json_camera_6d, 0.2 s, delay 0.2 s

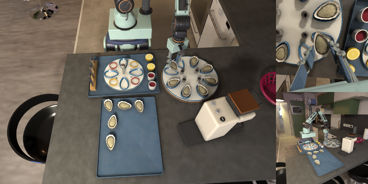R 209 -172 1149, 1 54 84, -91 35 -22, 43. Base. Camera 973, -1 -54 -84
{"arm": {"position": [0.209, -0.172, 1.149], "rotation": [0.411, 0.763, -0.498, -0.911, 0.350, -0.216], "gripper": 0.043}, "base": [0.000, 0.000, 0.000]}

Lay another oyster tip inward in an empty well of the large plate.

{"arm": {"position": [0.260, -0.220, 1.200], "rotation": [0.429, 0.760, -0.488, -0.903, 0.371, -0.217], "gripper": 0.040}, "base": [0.000, 0.000, 0.000]}
